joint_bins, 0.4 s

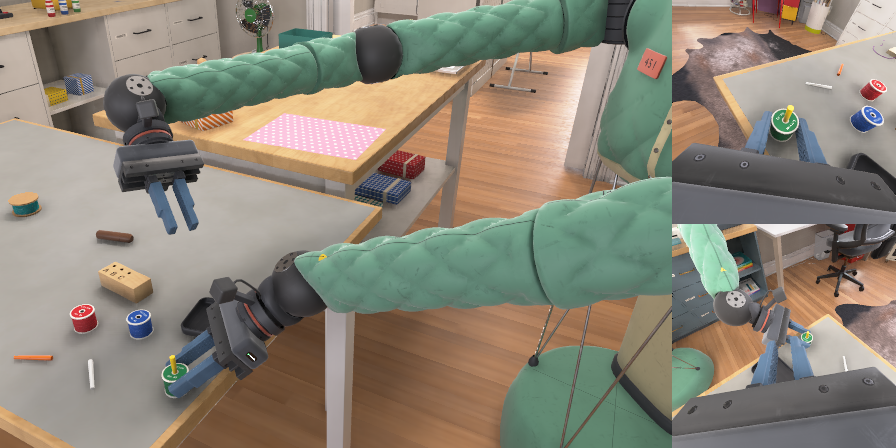R joints 81 7 -76 41 129 -79 90, 1011 122 190, -25 79 -56, 92 38 13, 19. L joints 91 35 -119 86 21 -47 -79, 1034 242 23, 84 9 -53, 11 -99 0, 34. Torso joints 617. Camera 960 813 573, -21 -84 -50, -97 23 1

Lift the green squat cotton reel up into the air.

128 128 128 128 128 128 128 44 130 129 128 129 130 128 127 55 128
